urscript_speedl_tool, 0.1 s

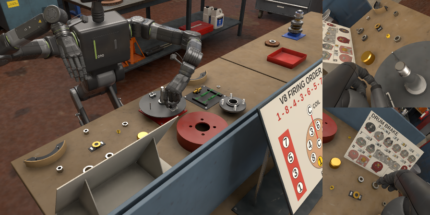R -341 526 999, 0 100 0, 54 1 -84, 96, tips 15 -12 123, 21 106 124, 4 106 125, -13 107 122, -28 104 102. L 35 731 1064, -1 100 0, 72 1 69, 36, tips 14 -12 124, 16 -80 125, 6 -45 63, -10 -43 56, -22 -42 51. Base. Camera 1639, -1 58 81, 100 3 0

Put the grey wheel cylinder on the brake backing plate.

speedl(in_tool([0.000, 0.000, 0.000, 0.00, 0.00, 0.00]), a=5) # right
rq_move(0) # right
set_thumb([0.000, 0.000, 0.000]) # right
set_index([0.000, 0.000, 0.000]) # right
set_middle([0.000, 0.000, 0.000]) # right
set_ring([0.000, 0.000, 0.000]) # right
set_little([0.000, 0.000, 0.000]) # right
speedl(in_tool([-0.008, 0.002, 0.020, 0.00, 0.00, 0.00]), a=5) # left
rq_move(201) # left
set_thumb([0.000, 0.000, 0.000]) # left
set_index([0.000, 0.000, 0.000]) # left
set_middle([0.000, 0.000, 0.000]) # left
set_ring([0.000, 0.000, 0.000]) # left
set_little([0.000, 0.000, 0.000]) # left
set_base([0.000, 0.000, 0.00])
